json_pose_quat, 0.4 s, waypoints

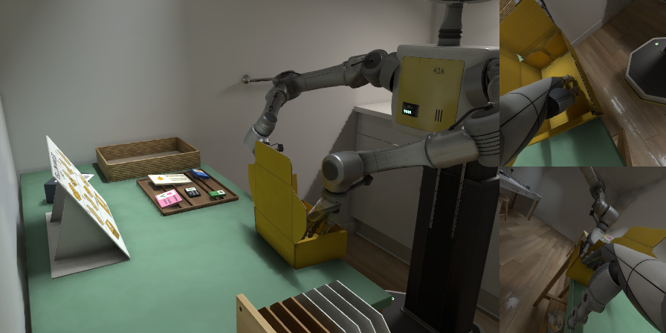R 496 -214 866, 5 39 -92, 12 91 39, 104, tips 9 -11 133, 25 113 135, 7 112 136, -11 112 132. L 537 96 834, 0 39 -92, -6 92 39, 40, tips 30 -104 101, 29 -155 105, 5 -166 109, -19 -156 105. Base. Camera 1198 840 1396, -46 -83 -33, -88 48 0
{"right": {"position": [0.496, -0.214, 0.866], "rotation": [0.012, 0.063, 0.978, 0.201], "gripper": 0.104, "thumb": [0.009, -0.011, 0.133], "index": [0.025, 0.113, 0.135], "middle": [0.007, 0.112, 0.136], "ring": [-0.011, 0.112, 0.132]}, "left": {"position": [0.537, 0.096, 0.834], "rotation": [0.004, -0.031, 0.980, 0.197], "gripper": 0.040, "thumb": [0.030, -0.104, 0.101], "index": [0.029, -0.155, 0.105], "middle": [0.005, -0.166, 0.109], "ring": [-0.019, -0.156, 0.105]}, "base": [0.000, 0.000, 0.000]}

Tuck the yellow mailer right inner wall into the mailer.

{"right": {"position": [0.507, -0.178, 0.894], "rotation": [0.012, 0.045, 0.954, 0.296], "gripper": 0.095, "thumb": [0.010, -0.006, 0.134], "index": [0.025, 0.104, 0.135], "middle": [0.006, 0.106, 0.135], "ring": [-0.011, 0.107, 0.131]}, "left": {"position": [0.534, 0.101, 0.824], "rotation": [-0.006, -0.024, 0.970, 0.242], "gripper": 0.025, "middle": [0.009, -0.147, 0.127]}}
